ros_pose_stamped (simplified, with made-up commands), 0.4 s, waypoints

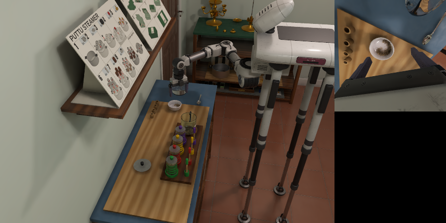R 684 -103 905, -1 4 -100, -80 -61 -1, 110. Base. Camera 353 1681 2113, 18 -78 -60, -98 -21 -2
pose: {position: {x: 0.6842, y: -0.1035, z: 0.9054}, orientation: {x: -0.896, y: 0.444, z: 0.014, w: 0.013}}
gripper: {position: 0.1098}
base: {forward: 0.0000, left: 0.0000, turn_left: 0.000}

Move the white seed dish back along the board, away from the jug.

pose: {position: {x: 0.7101, y: -0.0729, z: 0.8605}, orientation: {x: -0.908, y: 0.419, z: 0.003, w: 0.006}}
base: {forward: 0.0001, left: 0.0002, turn_left: 0.000}
